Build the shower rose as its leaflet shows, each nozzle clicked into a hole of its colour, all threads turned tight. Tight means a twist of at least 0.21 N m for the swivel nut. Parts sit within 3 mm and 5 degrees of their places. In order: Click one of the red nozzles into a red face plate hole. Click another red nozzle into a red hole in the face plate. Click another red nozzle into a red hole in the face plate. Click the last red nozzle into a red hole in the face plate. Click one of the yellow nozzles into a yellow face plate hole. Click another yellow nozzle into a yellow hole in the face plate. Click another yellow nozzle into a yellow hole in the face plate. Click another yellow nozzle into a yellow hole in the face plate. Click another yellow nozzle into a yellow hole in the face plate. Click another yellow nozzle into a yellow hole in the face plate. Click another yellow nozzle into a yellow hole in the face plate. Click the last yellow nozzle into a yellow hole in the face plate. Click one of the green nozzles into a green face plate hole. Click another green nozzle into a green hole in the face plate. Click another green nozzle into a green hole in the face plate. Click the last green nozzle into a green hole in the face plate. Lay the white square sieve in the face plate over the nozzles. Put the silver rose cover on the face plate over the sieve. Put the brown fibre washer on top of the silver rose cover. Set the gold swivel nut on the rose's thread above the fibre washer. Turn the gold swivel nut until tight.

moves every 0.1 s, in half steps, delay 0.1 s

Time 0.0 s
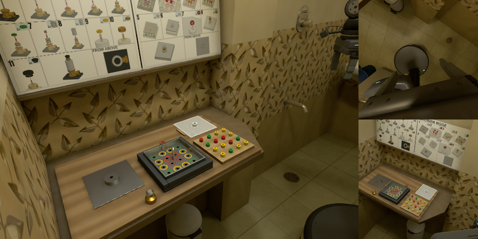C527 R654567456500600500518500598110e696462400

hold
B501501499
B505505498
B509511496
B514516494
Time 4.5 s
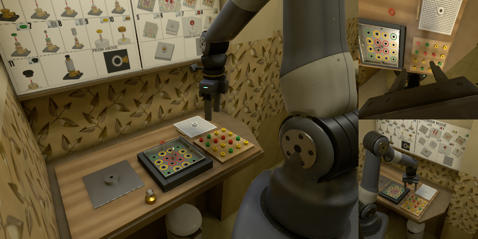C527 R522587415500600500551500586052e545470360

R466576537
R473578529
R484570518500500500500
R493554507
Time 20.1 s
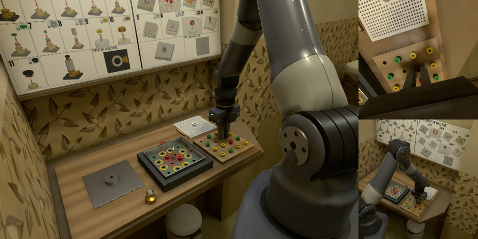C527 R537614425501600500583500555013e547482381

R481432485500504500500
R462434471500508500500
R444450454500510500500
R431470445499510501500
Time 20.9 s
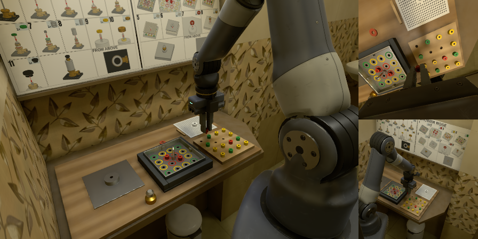C527 R514597408501600500590499544013e538472362

R425500440499510501500
R424500441499510501500
R425504442500510500500
R431512445501510501500
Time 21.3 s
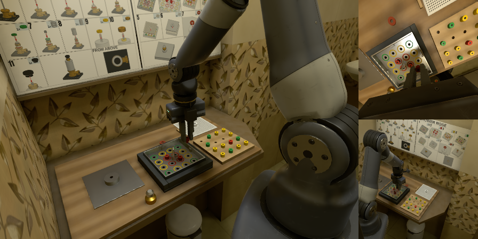C527 R497597395501600500593499537013e531472356

R455530464500508503500
R478542483499506501500
R496530496
R500510500
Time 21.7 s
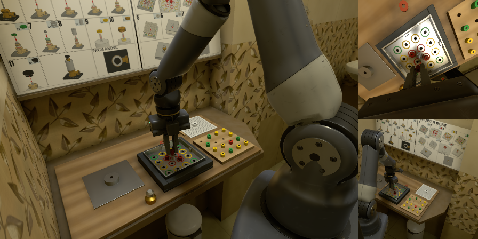C527 R489604388501600500595500532013e524475357

hold
hold
R501516501
R501530501
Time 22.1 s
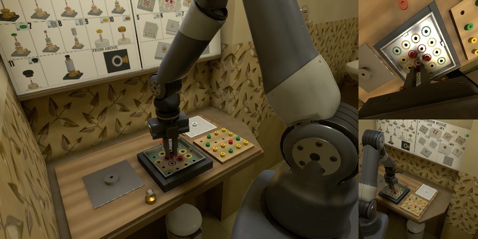C527 R489606388500600500595500532013e523476358

R500532500
R501528499
R503526500
R503528500
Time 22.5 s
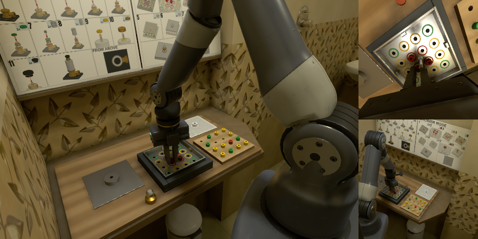C527 R489611388500600500595500532013e520479361

R501518499
R501502499
R501500499
hold
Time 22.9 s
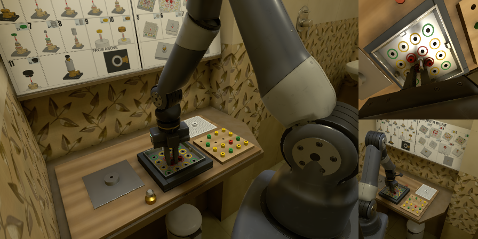C527 R489612388500600500595500532013e519480362

hold
R501500499500500500510
R501500499500500500508
hold
R501498501
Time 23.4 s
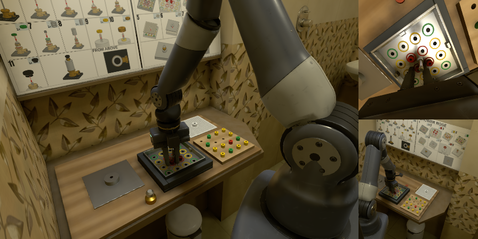C527 R489613388500600500595500532021e519480362

R501474501
R501434501
R514418508
R541430521
